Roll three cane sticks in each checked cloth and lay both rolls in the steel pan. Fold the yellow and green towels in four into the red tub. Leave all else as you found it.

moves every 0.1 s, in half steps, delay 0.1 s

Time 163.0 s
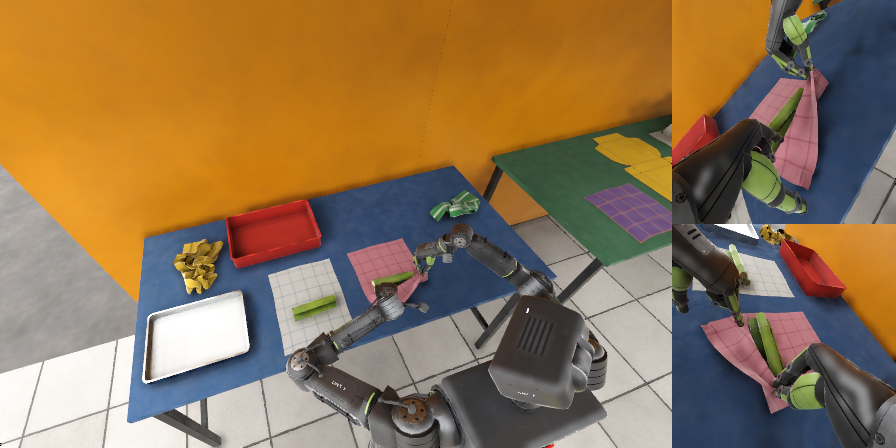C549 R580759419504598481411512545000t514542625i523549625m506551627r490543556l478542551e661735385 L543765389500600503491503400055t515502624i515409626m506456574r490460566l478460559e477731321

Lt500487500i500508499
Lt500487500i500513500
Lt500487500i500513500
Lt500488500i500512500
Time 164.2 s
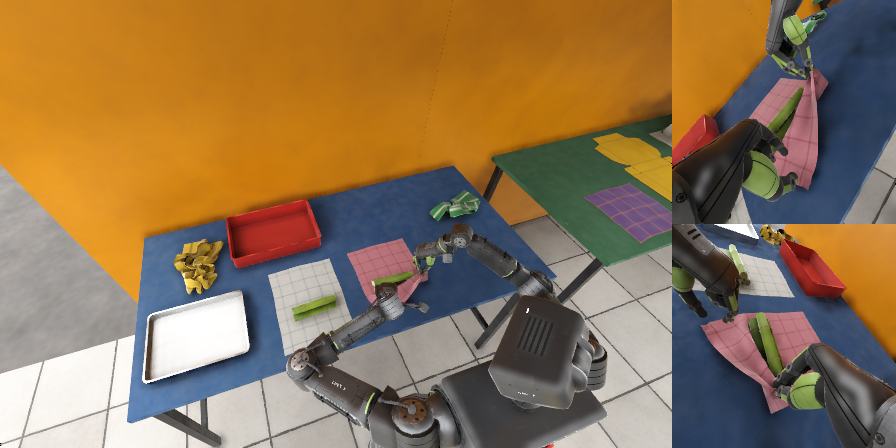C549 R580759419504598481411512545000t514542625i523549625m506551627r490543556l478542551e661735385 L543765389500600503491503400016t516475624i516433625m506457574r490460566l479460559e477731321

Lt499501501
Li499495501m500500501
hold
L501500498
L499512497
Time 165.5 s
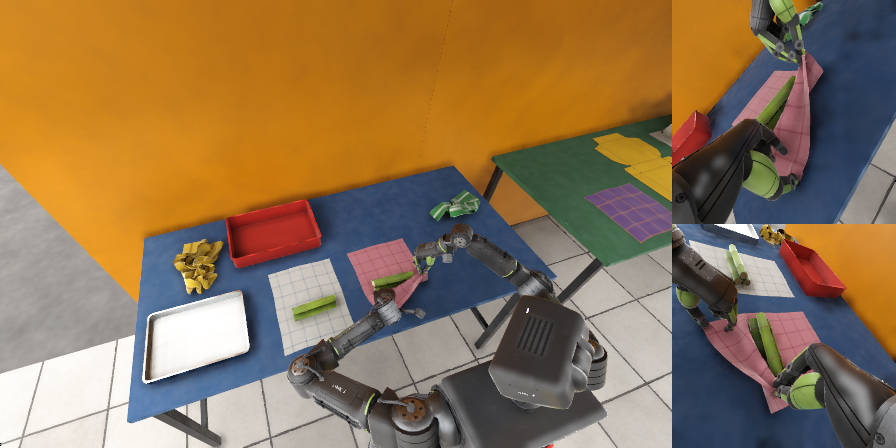C549 R580759419504598481411512545000t514542625i523549625m506551627r490543556l478542551e661735385 L542774388500600503490503401018t515476625i515430625m507457574r490460566l479461559e478735318

hold
L501498498
L501500498
L501502498
L501504498
hold
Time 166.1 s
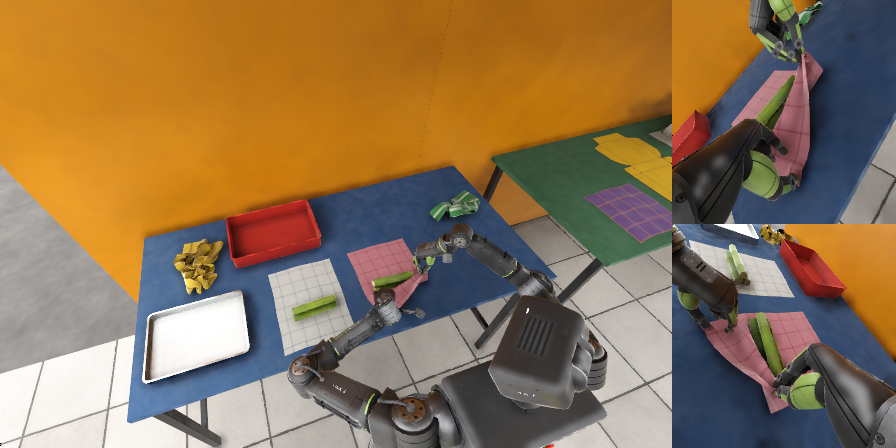C549 R580759419504598481411512545000t514542625i523549625m506551627r490543556l478542551e661735385 L542775389500600503490503401018t515476625i515430625m507457574r490460566l479461559e478735318

L501502498
L501504498
Lt501500499
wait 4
Lt501497501i500505500
L500502500
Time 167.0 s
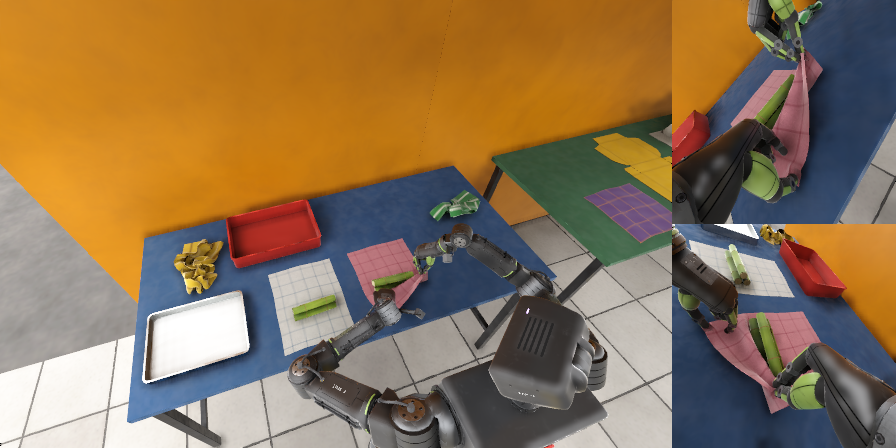C549 R580759419504598481411512545000t514542625i523549625m506551627r490543556l478542551e661735385 L542775389500600503490503401018t515477624i515430625m507457574r490460566l479461559e478735318

L501502503t500496501i500505500
L500502504t500494500i500505500
Lt500493500i500505500
L501502503t500493499i500505500
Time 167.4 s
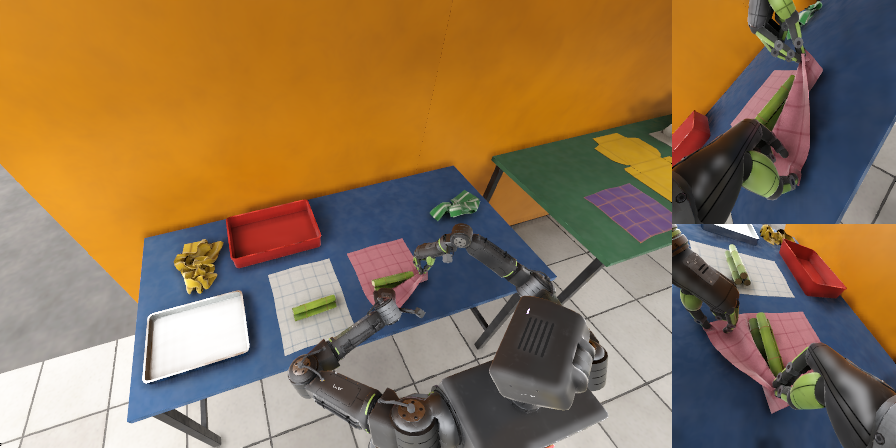C549 R580759419504598481411512545000t514542625i523549625m506551627r490543556l478542551e661735385 L542775389500600503490503401014t515475625i515436625m507457574r490460566l479461559e478735318

L500502504t501493500i501506500
L500502504t501494500i501505500
L500502504t501495500i501506500
Lt500493500i500506500
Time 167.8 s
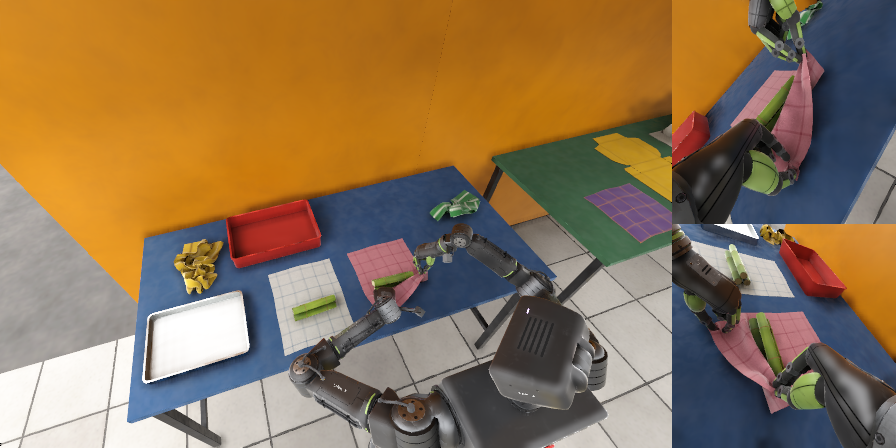C549 R580759419504598481411512545000t514542625i523549625m506551627r490543556l478542551e661735385 L542775390500600503490503401004t515469625i516442626m507457574r490460566l479461559e478735319

L501502503t500493499i500506499
L500502504t500493500i501506499
Lt500493499i501506498
L499502502t500493500
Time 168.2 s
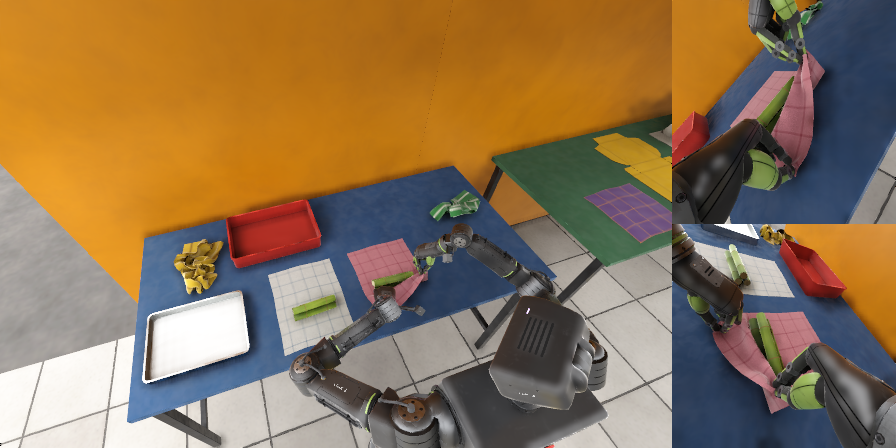C549 R580759419504598481411512545000t514542625i523549625m506551627r490543556l478542551e661735385 L543775391500600503490503401000t515463625i517449625m507457574r490460566l479461559e479735320

L499502504t500491499
Lt501493498i500502500
Lt501490496i501505498m500500498r500500498l500499499
Lt502487495i502511496m500500497r500500497l501500497
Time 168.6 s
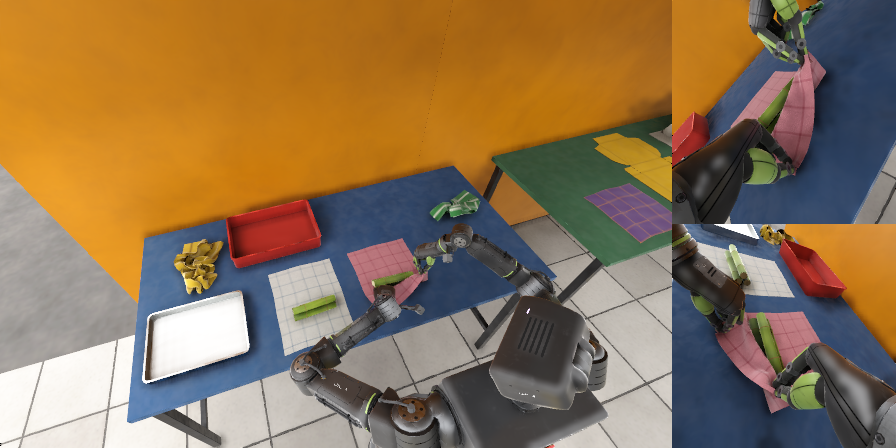C549 R580759419504598481411512545000t514542625i523549625m506551627r490543556l478542551e661735385 L542775392500600503490503401000t514460626i517449626m507457574r490460566l479461559e479735320

L501502498t502486495i502511496m500500497l501499497
Lt502485496i502510496m500500497r500500497
Lm500500497r500500497l501499498
Lm500500497l500500498
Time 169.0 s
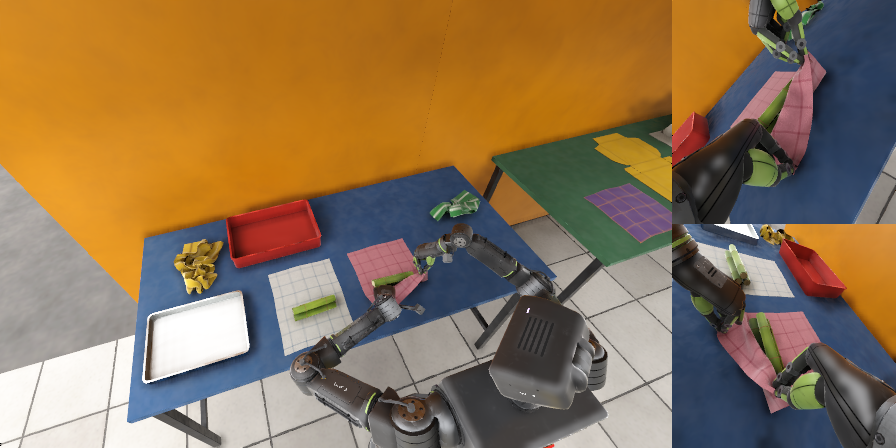C549 R580759419504598481411512545000t514542625i523549625m506551627r490543556l478542551e661735385 L543775392500600503490503401000t514460625i518451625m507456571r490460563l479460556e479735320

Lm500500497r500500497l500500498
L500498500t502484494i501514494m500500497r500500497l500500498
L496496499500502500500t502482494i501515494m500500497l500499498
L493492497500506500500i502516493m500500497r500499497l500499498
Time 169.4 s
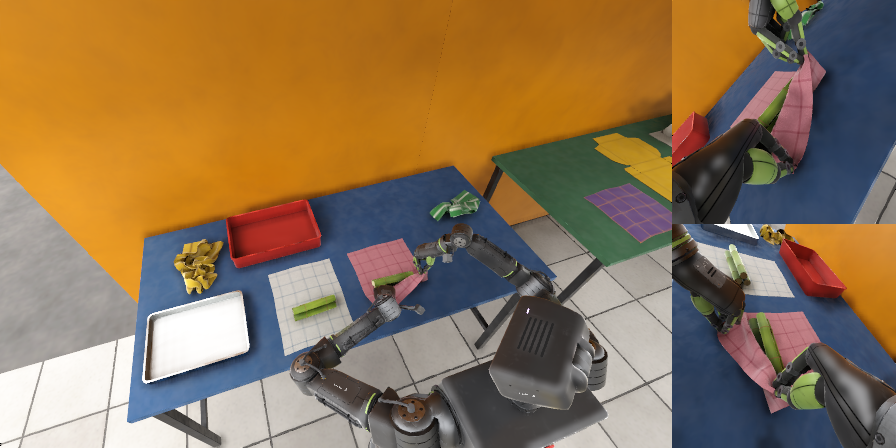C549 R580759419504598481411512545000t514542625i523549625m506551627r490543556l478542551e661735385 L543775392500600503490503401000t513459625i518450625m507456567r490460559l479460554e479735320

L487486495499510502500t503482494m500500497l500499498
L484480496499512502500m500499498
L486478497498514499500r499499499l500499499
L487476499498514499500m500499499
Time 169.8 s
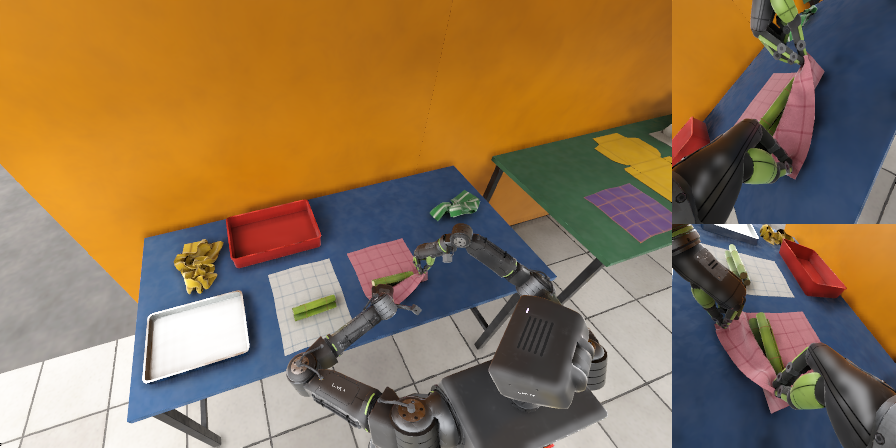C549 R580759419504598481411512545000t514542625i523549625m506551627r490543556l478542551e661735385 L540773392500600502483502401000t512458625i517450625m507456564r491459557l479459552e477733318

L486476503500514500500r499499499
L487478506499514502500r500499499
L489478506497514501500r500499499
L490478509498514499500
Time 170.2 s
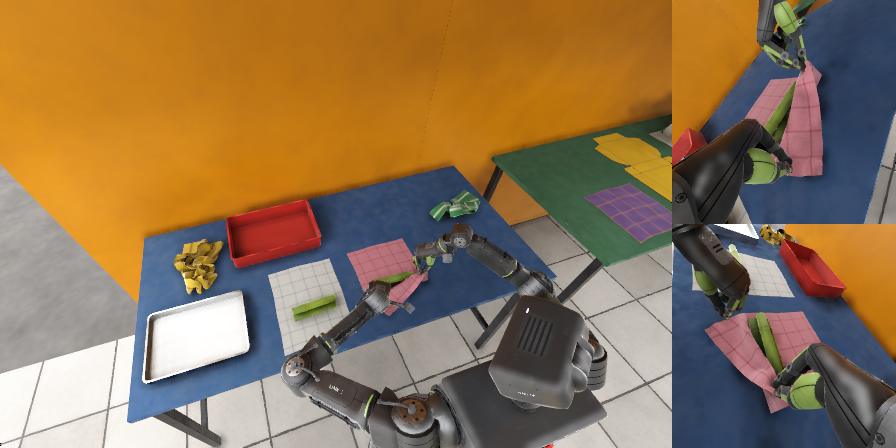C549 R580759419504598481411512545000t514542625i523549625m506551627r490543556l478542551e661735385 L537768393500600501471501404000t512458625i517450625m507455563r490458556l478458551e474728317

L489480513500514500500t504491497i501506498m500500502r500500501l501501501
L490482515497512501500t504493498i501504499m500501503r500500502l501501502
L492482516496510500500t503497499i501501500m500501505r500501504l501501503
L493482519493508497500t502498499i500501500m500501506r500501505l500501504
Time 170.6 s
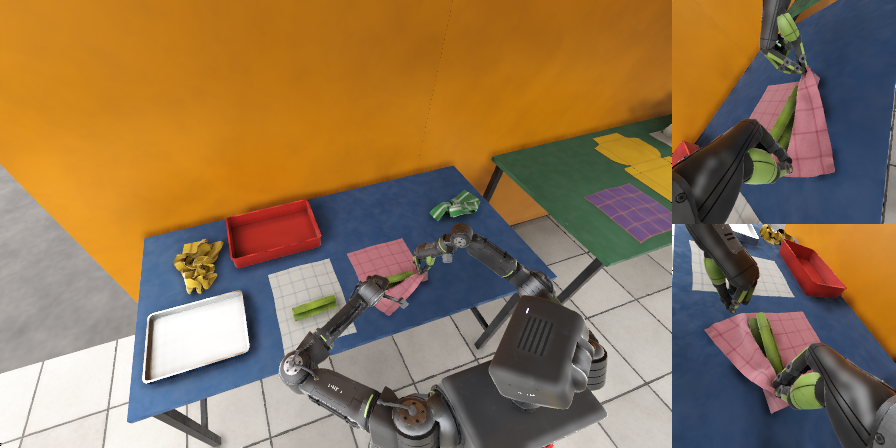C549 R580759419504598481411512545000t514542625i523549625m506551627r490543556l478542551e661735385 L535764395500600499463499407000t512459625i517449625m507455564r490458557l479459552e474725318

L490484520490506494500m500500506r500501505l500501504
L490486520490506494500t502496498i501502499r500501504l500501504
L492488520489504496500t502495498i501503499l500501502
L494488521489504496500t502494498i501504499m500500499r500500499l501500500
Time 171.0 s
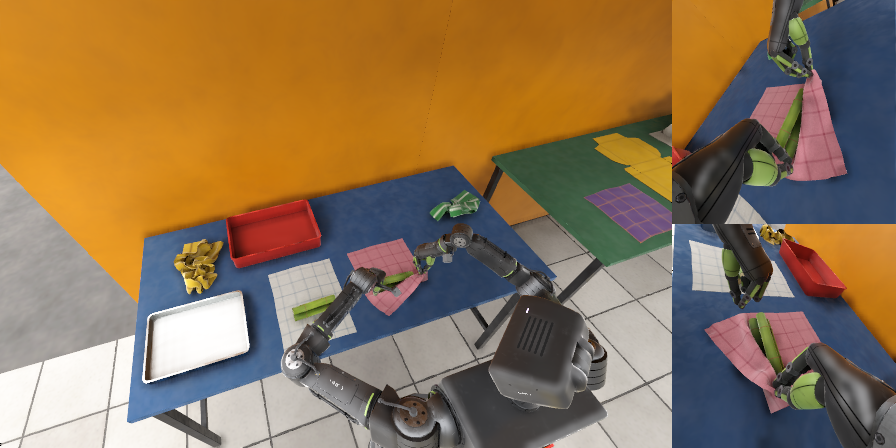C549 R580759419504598481411512545000t514542625i523549625m506551627r490543556l478542551e661735385 L533761399503600492458495410000t513460625i517448626m507456571r490459563l478460557e475723322

L495488519491504496500m500500498l501500498
L496492516493502497500
L496492511494502498500m500500498r500500498
L497494507496502499500l500499499
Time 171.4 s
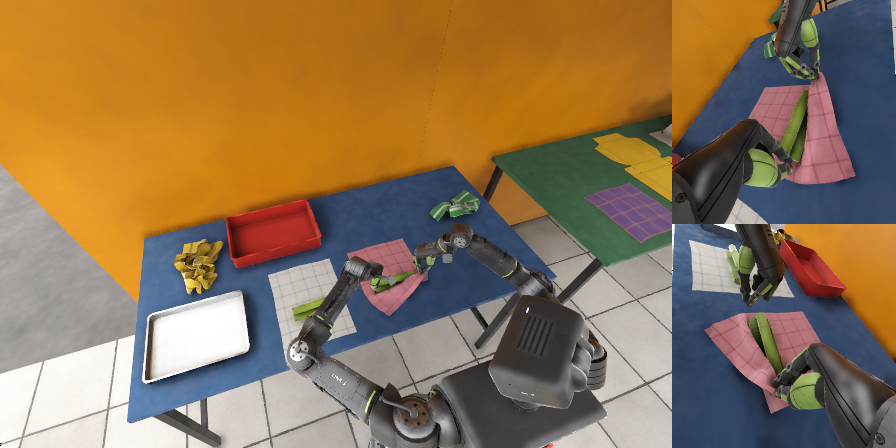C549 R580759419504598481411512545000t514542625i523549625m506551627r490543556l478542551e661735385 L531759404507599484455489411000t513459624i518449626m507456570r490459562l479461556e478721327

hold
Lt501495498
L501498498500500500500
Li501503499
L501498496500498500500
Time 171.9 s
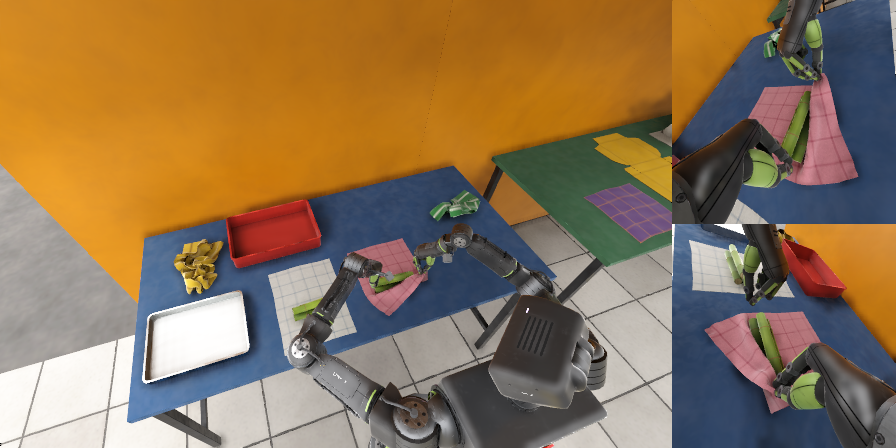C549 R580759419504598481411512545000t514542625i523549625m506551627r490543556l478542551e661735385 L531759405507598483454488412000t513459624i518449626m507456569r490459561l479460555e479721328

L504496489504494501500t502495498
L511494478507488505500t502497499i500499500m500500501r500500501l500500501
L516492470510480506500t501498499m500500502r500500502l500501502e484494481
L522492466514476508500t501497499m500500503r500500503e486494482
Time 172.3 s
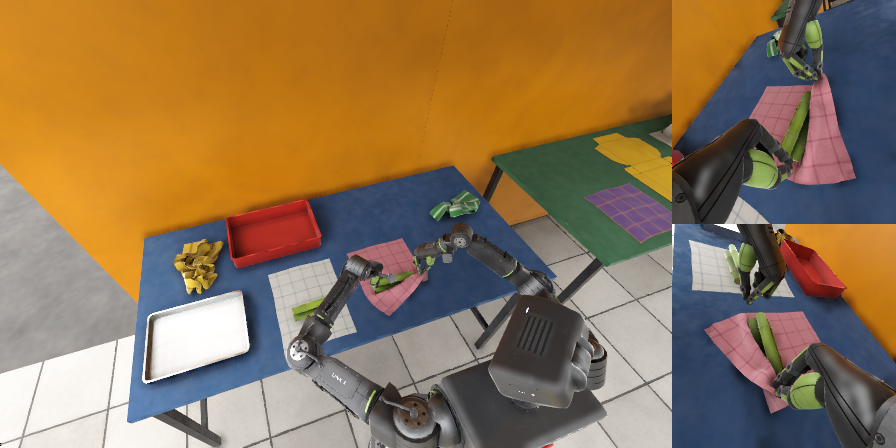C549 R580759419504598481411512545000t514542625i523549625m506551627r490543556l478542551e661735385 L532758402506599487461490409000t513461624i518450625m507456569r490459561l479460555e476721325

L526492467516474508500l501501502
L529496470514474508500
L531506476510472506500
L531512482507472503500
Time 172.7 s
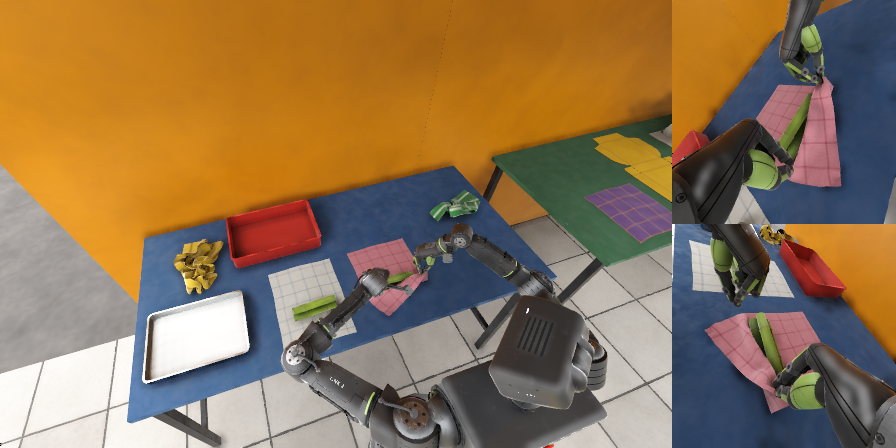C549 R580759419504598481411512545000t514542625i523549625m506551627r490543556l478542551e661735385 L537757397502600497477498403000t513461624i518451625m507456571r490459564l479461557e475721323

L528518487506476500500
L524522492504482500500
L517518494503488499500
L512512496500492500500
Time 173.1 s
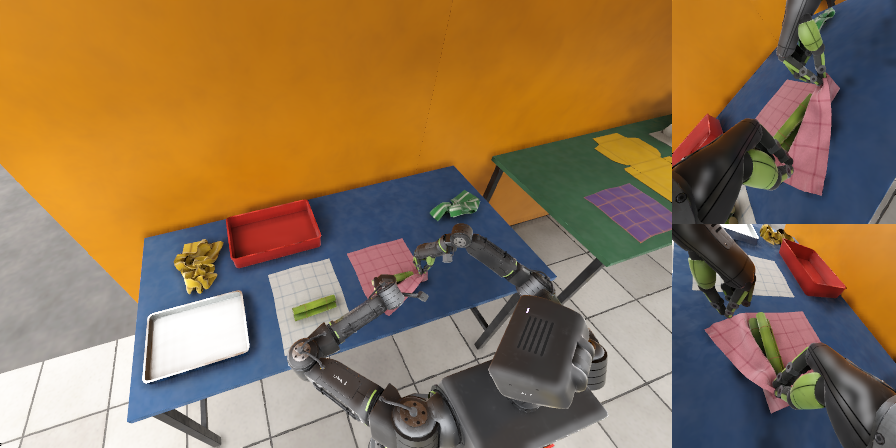C549 R580759419504598481411512545000t514542625i523549625m506551627r490543556l478542551e661735385 L543761394500600502495502400000t513461624i518451625m507456572r490459564l479461558e479726326

L505506498500496500500
hold
L501498498
hold
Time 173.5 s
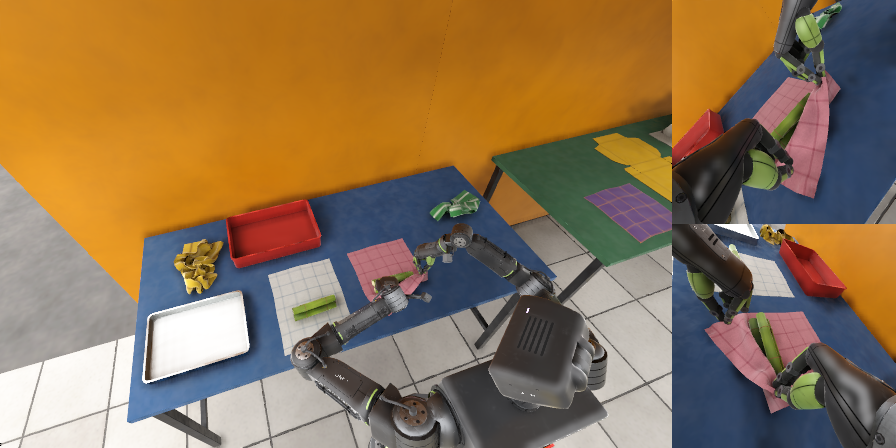C549 R580759419504598481411512545000t514542625i523549625m506551627r490543556l478542551e661735385 L544763394500600503499503400000t513461624i518451625m507456572r490459564l479461558e480727327

Li501497500
Lt501501500i500491502m500501503r500501501
Lt501515502i499473504m499500518r500503510l500500502
Lt498536502i501453501m498482542r499496535l501502523
Lt501543500i503452499m498451549r496460556l498483546
Lt501540496i503467496m498439535r496435547l492448546
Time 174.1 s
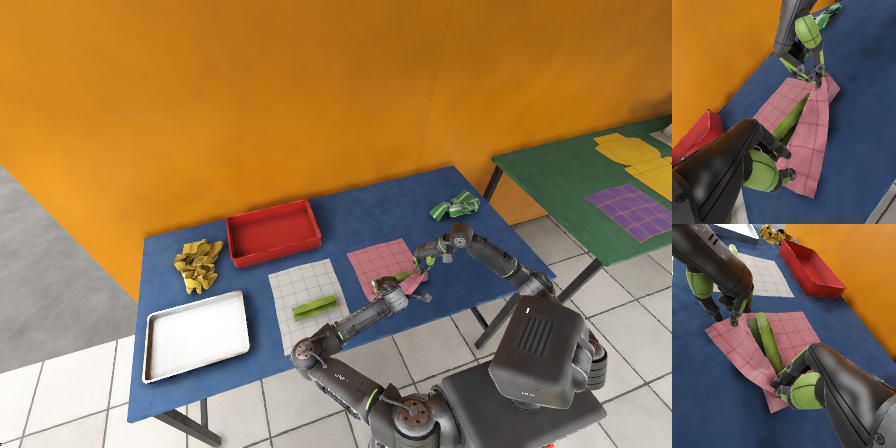C549 R580759419504598481411512545000t514542625i523549625m506551627r490543556l478542551e661735385 L544763394500600503499503400016t514475626i518430629m506456591r490463576l480463563e480727327

Lt502523495i502485497r498439523l490436524
Lt501511497i501490497m500478501r501466502l494455503
Lm500493499r501488498l500480494
Lt500492501i500501500m500504499r501502499l501506501
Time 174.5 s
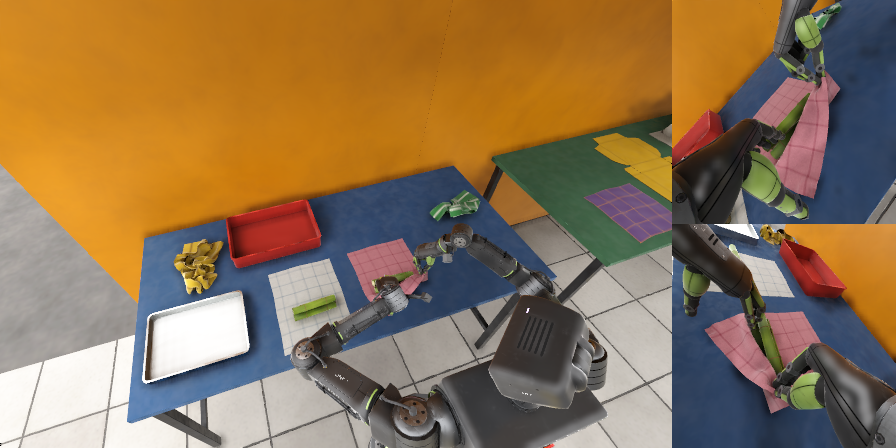C549 R580759419504598481411512545000t514542625i523549625m506551627r490543556l478542551e661735385 L544763394500600503499503400096t515513623i521399626m504397626r487398623l471404607e480727327

Lt500486502i500511501m500511500r500510499l501508503
Lt500484501m500512500r500511500l500507503
Lt500486500i500511499m500512500r500511500l501510502
Lt500488500i500510500m500512500r500512500l501508501
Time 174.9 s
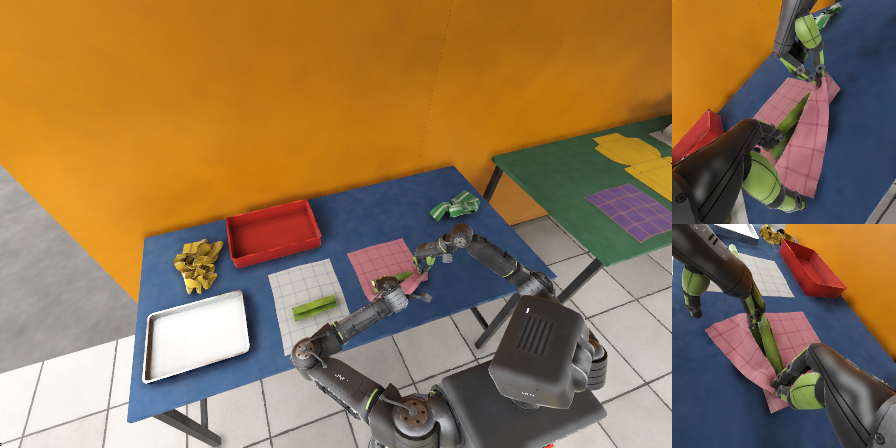C549 R580759419504598481411512545000t514542625i523549625m506551627r490543556l478542551e661735385 L544763394500600503499503400081t515501624i521405626m504404625r488404622l472409608e480727327

Lt500486500i500511500m500512500r500511500
Lt500493500i500513500m500512500r500512500l500504500
Lt500496500m500505500r500505500l500504500
Lt500497500i500505500m500505500r500505500
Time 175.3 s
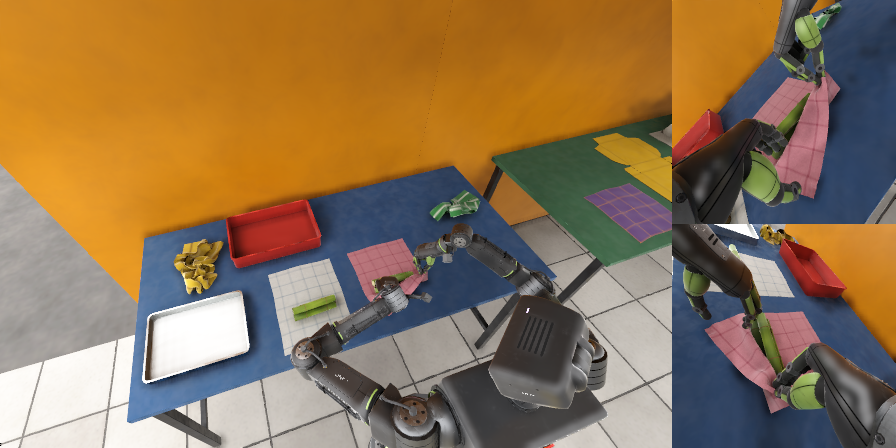C549 R580759419504598481411512545000t514542625i523549625m506551627r490543556l478542551e661735385 L544763394500600503499503400051t515486624i521420625m504420625r488419622l473418609e480727327

Li500502500r500503500l500502500
Lt500498500m500501500
Lt501494499i500505499m500502499
Lt500498500i500501500m500501500
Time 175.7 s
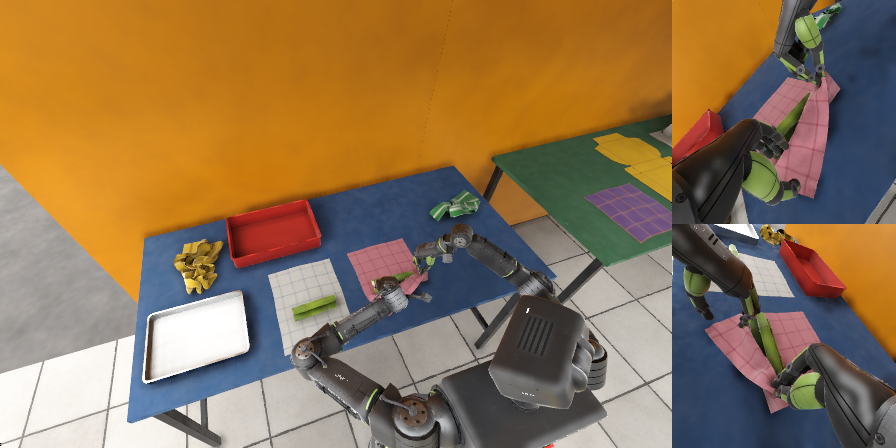C549 R580759419504598481411512545000t514542625i523549625m506551627r490543556l478542551e661735385 L544763394500600503499503400046t515484624i521423625m504423625r488423622l473421609e480727327

Lt500499500
Lt500502501
Li500499500
Lt500501500
hold
L501504498
L499510497
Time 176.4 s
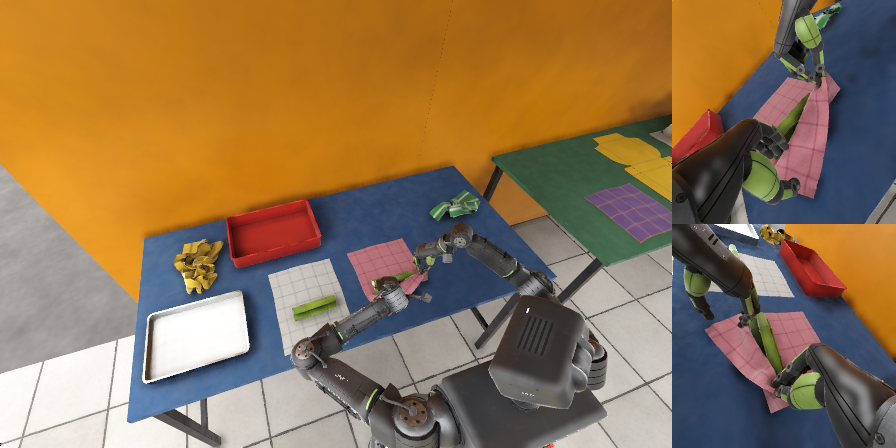C549 R580759419504598481411512545000t514542625i523549625m506551627r490543556l478542551e661735385 L544763394500600503499503400044t515483624i521424625m504424625r488423622l473421609e480727327

L499518497
L501522498
L501524498
L501524498
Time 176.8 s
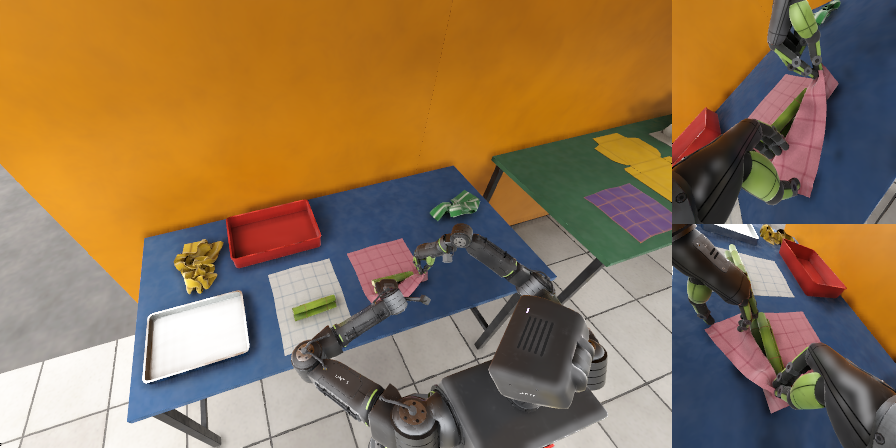C549 R580759419504598481411512545000t514542625i523549625m506551627r490543556l478542551e661735385 L544769394500600503499503400044t515483624i521424625m504424625r488423622l473421609e480730326

L501522498e501504498
L501518498
L498514499
L501510498
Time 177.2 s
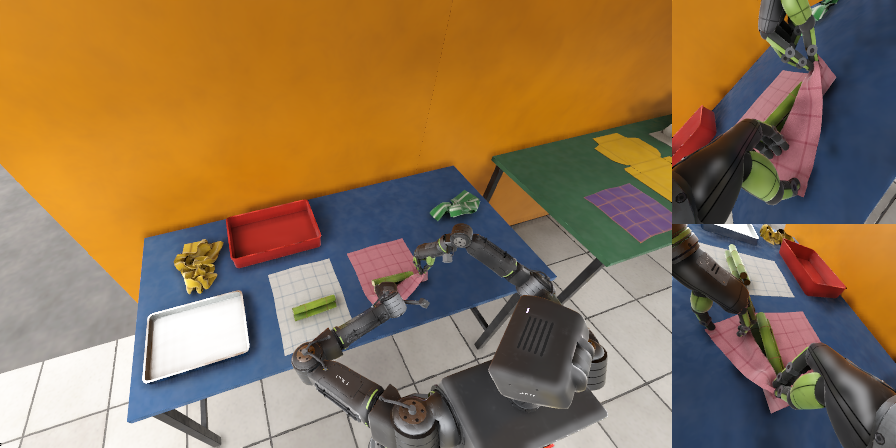C549 R580759419504598481411512545000t514542625i523549625m506551627r490543556l478542551e661735385 L544773394500600503499503400044t515483624i521424625m504424625r488423622l473421609e480731325

L501504498
hold
L501498498
hold
R501498496
R501504487502500501500
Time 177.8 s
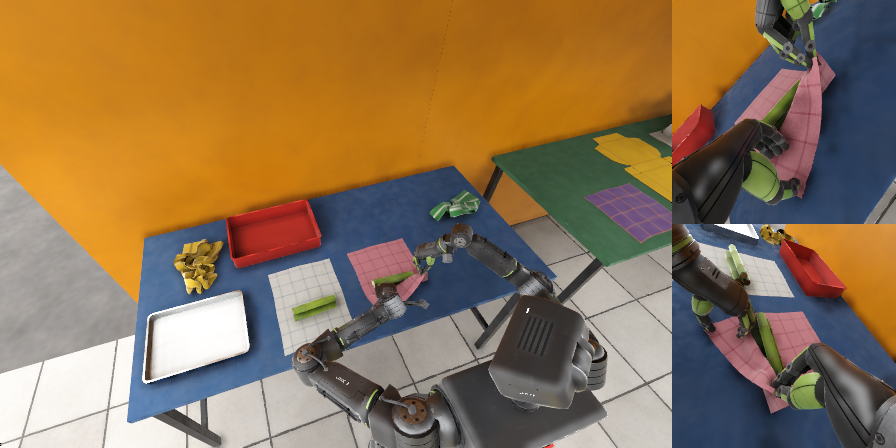C549 R580759419504598481411512545000t514542625i523549625m506551627r490543556l478542551e661735385 L544774394500600503499503400044t515483624i521424625m504424625r488423622l473421609e480732325

R498510478506500502500
R496514471508500501500
R495512470510500502500
R495514470509500504500
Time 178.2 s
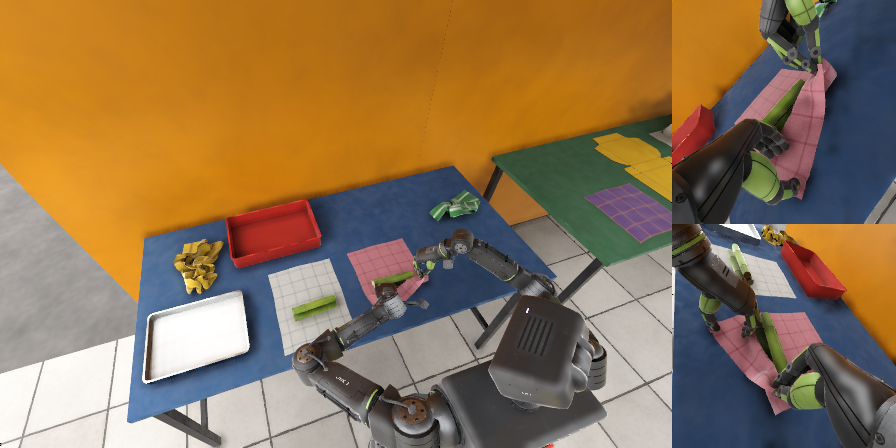C549 R579761416503599485411510545000t514541625i523549625m506551627r490543556l478542551e663737383 L544774394500600503499503400044t515483624i521424625m504424625r488423622l473421609e480732325

R496512473507500503500
R498508482
hold
hold
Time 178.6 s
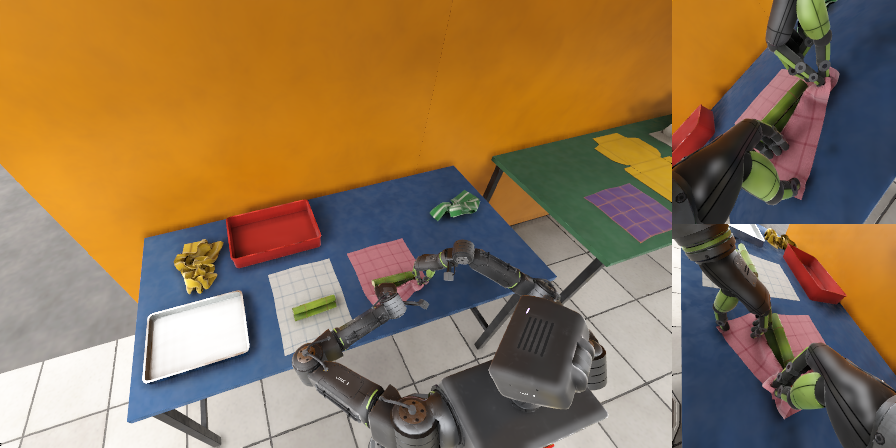C549 R578764411501599490411506546000t514541625i523549625m506551627r490543556l478542551e666740381 L544774394500600503499503400044t515483624i521424625m504424625r488423622l473421609e480732325

hold
L501500498
L501502498
L501504498
L501506498
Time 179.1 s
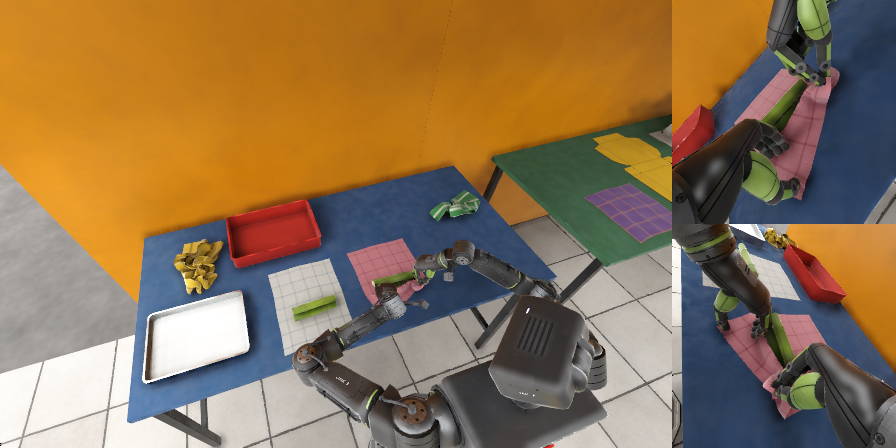C549 R578764411501599490411506545000t514541625i523549625m506551627r490543556l478542551e666740381 L544775394500600503499503400044t515483624i521424625m504424625r488423622l473421609e481732325

L501506498
R499498497 L501506498
L499508497
hold
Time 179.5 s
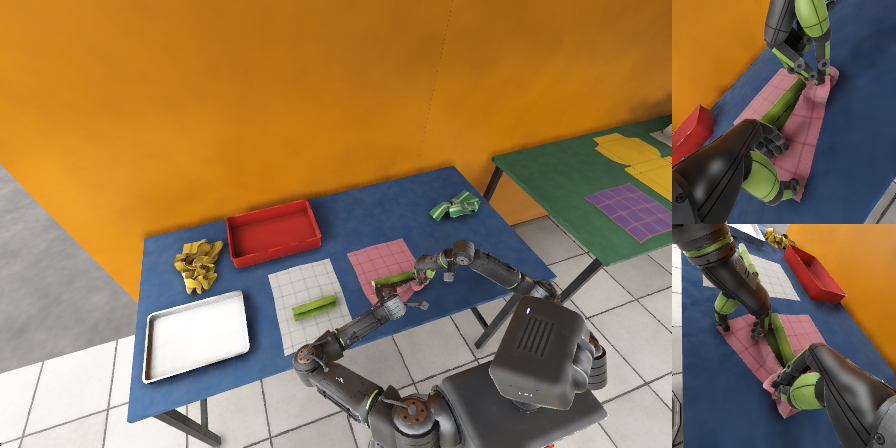C549 R578764410501599490411506545000t514541625i523549625m506551627r490543556l478542551e665740381 L544775394500600503499503400044t515483624i521424625m504424625r488423622l473421609e481732325

hold
hold
Lt500495500i500505500m500505500r500505500l500504500
L499506497
Lm500505500r500505500l500504500
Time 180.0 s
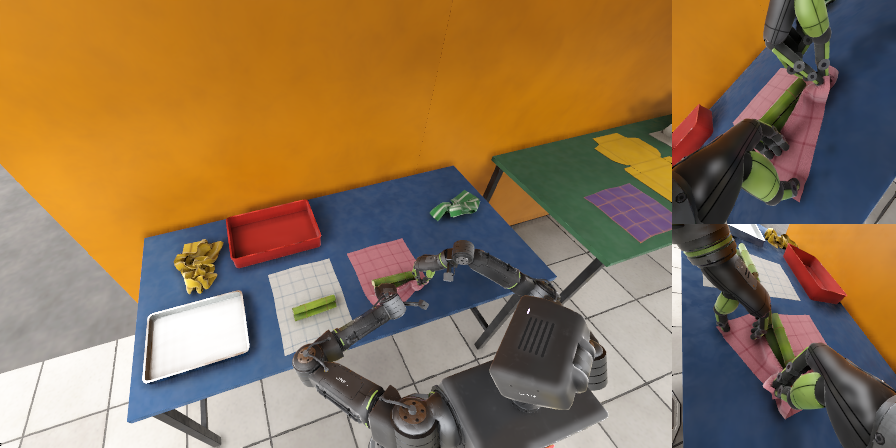C549 R578764410501599490411506545000t514541625i523549625m506551627r490543556l478542551e665740381 L544775394500600502499502400041t515482624i521426625m504426625r488425622l473423609e481732325

Li500504500m500505500r500505500l500504500
Li500504500m500505500r500505500l500504500
Lt501500500i500504500m500505500r500505500l500504500
Li500504500m500505500r500506500l500504500
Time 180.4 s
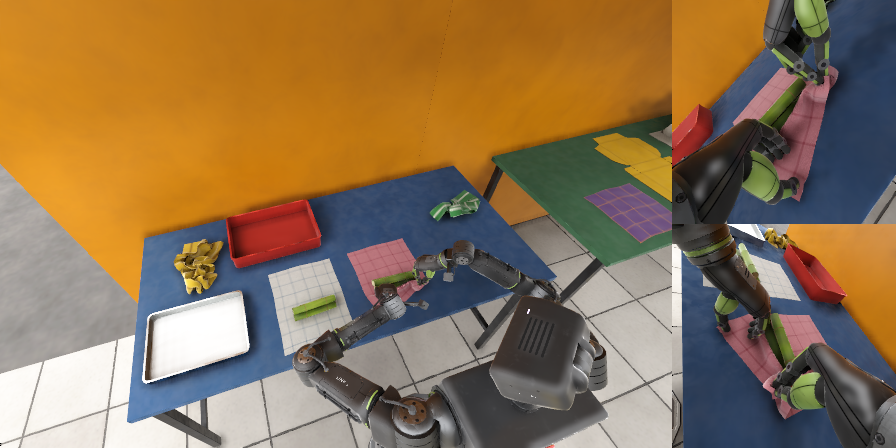C549 R578764410501599490411506545000t514541625i523549625m506551627r490543556l478542551e665740381 L544775394500600502499502400034t514481624i521432625m504433625r488432622l473428609e481732325

Li500504500m500505500r500505500l500505500
Li500504500m500505500r500506500l500505500
Li500505500m500505500r500506500l500505500
Li500505500m500505500r500506500l500506500
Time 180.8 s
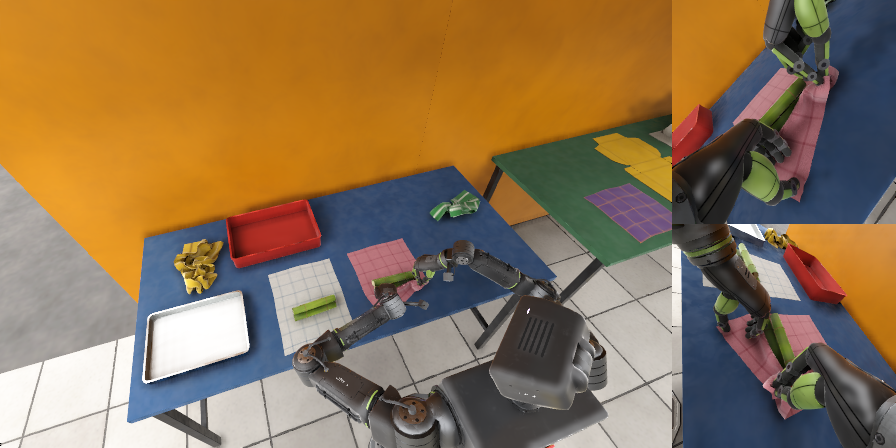C549 R578764410501599490411506545000t514541625i523549625m506551627r490543556l478542551e665740381 L544775394500600502499502400030t515482624i521436625m504439625r488438622l472433609e481732325

Li500505500m500505500r500506500l500506500
Li500505500m500505500r500506500l500506500
Li500505500m500506500r500506500l500506500
Li500505500m500506500r500506500l500506500
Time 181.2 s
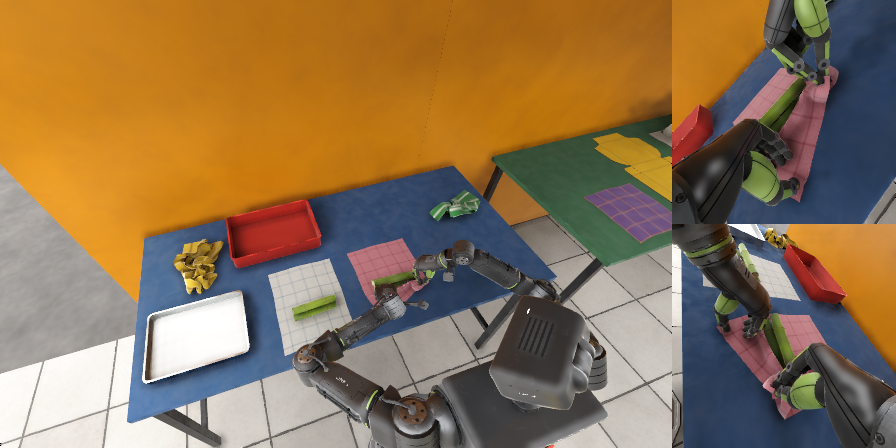C549 R578764410501599490411506545000t514541625i523549625m506551627r490543556l478542551e665740381 L544775394500600502499502400024t515482624i521442625m504445626r488446622l472441609e481732325

Li500505500m500506500r500506500l500506500
Li500505500m500506500l500506500
Li500505500l501506500
Li500506499
